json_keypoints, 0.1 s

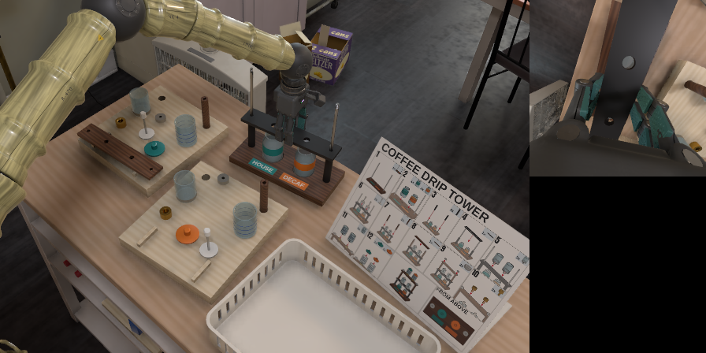R 883 -522 1010, 0 0 -100, -98 20 0, 55. Base. Camera -210 -840 2089, 63 22 -75, 35 -94 2
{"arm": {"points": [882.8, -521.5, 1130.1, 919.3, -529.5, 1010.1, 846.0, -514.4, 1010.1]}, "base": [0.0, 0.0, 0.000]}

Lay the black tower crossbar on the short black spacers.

{"arm": {"points": [882.6, -521.4, 1130.2, 927.1, -531.0, 1010.2, 837.9, -512.6, 1010.2]}}
